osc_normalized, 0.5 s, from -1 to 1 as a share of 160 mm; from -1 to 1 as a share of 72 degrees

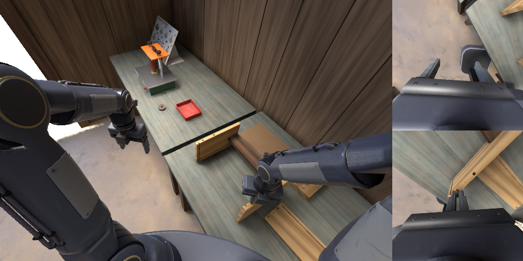R 323 -132 197, 0 0 -100, 0 -100 0, 6. L 392 321 280, -1 1 -100, 0 -100 -1, 86. Base. Head 12 49. Camera 49 17 841, 64 13 -76, 21 -98 0

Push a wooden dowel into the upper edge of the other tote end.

[-0.003, 0.002, -0.059, -0.002, 0.002, 0.001, 1.00, 0.000, 0.000, 0.000, 0.000, 0.000, 0.000, -0.56, 0.000, 0.000, 0.000, 0.000, 0.000]
